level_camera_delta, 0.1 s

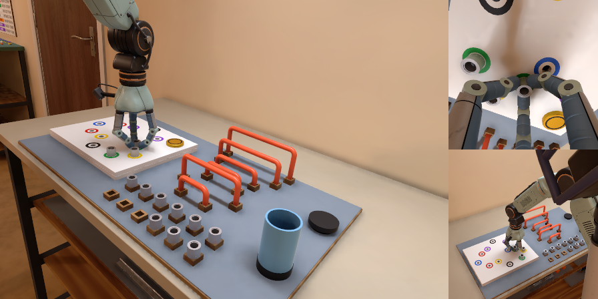R -194 318 713, 1 100 1, 65 -2 76, 13, tips 0 -13 144, 13 6 144, -14 9 144. Base. Camera 362, 4 40 91, 100 -9 0

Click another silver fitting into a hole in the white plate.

R500485497500500500503t500497500i502502500m497501500 B500500500
